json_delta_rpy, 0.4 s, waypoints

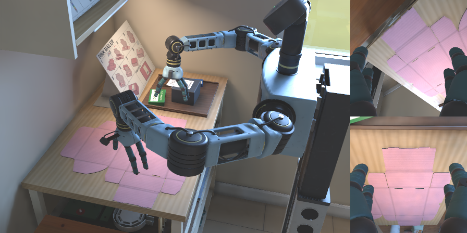R 496 -289 126, 0 17 -98, -100 -1 0, 112, tips 19 -66 131, 19 66 131, -19 66 131, -19 -66 131. L 502 212 190, 0 -10 -100, 77 -64 6, 112, tips 19 66 131, 19 -66 131, -19 -66 131, -19 66 131. Base. Camera 114 1158 1062, 20 -79 -58, -97 -25 1

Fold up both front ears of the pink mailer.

{"right": {"position": {"x": 0.1, "y": 0.8, "z": -25.6}, "rotation": {"roll": 0.1, "pitch": 0.2, "yaw": -0.5}, "thumb": {"thumb_x": 0.0, "thumb_y": 0.1, "thumb_z": 0.0}, "index": {"index_x": 0.0, "index_y": -0.2, "index_z": 0.1}, "middle": {"middle_x": 0.0, "middle_y": -0.1, "middle_z": 0.0}, "ring": {"ring_x": 0.0, "ring_y": 0.1, "ring_z": 0.0}}, "left": {"position": {"x": -7.3, "y": 28.0, "z": -74.9}, "rotation": {"roll": -2.4, "pitch": 4.4, "yaw": 30.7}}, "base": {"forward": 0.1, "left": 0.1, "turn_left": 0.0}}
